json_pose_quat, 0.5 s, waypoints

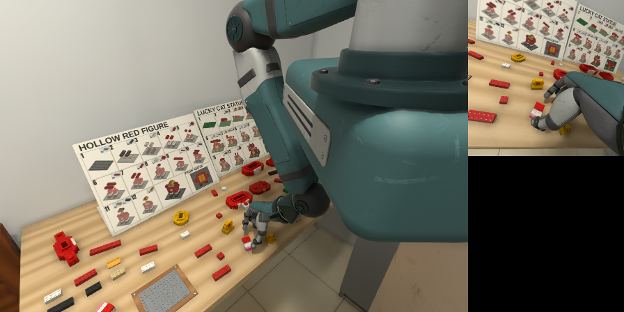R 251 243 44, -13 35 -93, 94 34 0, 32, tips 15 14 124, 16 79 125, 6 43 75. Base. Camera -198 259 533, 88 4 -47, 3 -100 -3
{"arm": {"position": [0.251, 0.243, 0.044], "rotation": [0.155, -0.565, -0.803, -0.108], "gripper": 0.032, "thumb": [0.015, 0.014, 0.124], "index": [0.016, 0.079, 0.125], "middle": [0.006, 0.043, 0.075]}, "base": [0.000, 0.000, 0.000]}

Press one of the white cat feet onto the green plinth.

{"arm": {"position": [0.251, 0.247, 0.019], "rotation": [0.150, -0.555, -0.812, -0.103], "gripper": 0.026, "thumb": [0.015, 0.018, 0.124], "index": [0.016, 0.075, 0.125], "middle": [0.006, 0.043, 0.074]}}
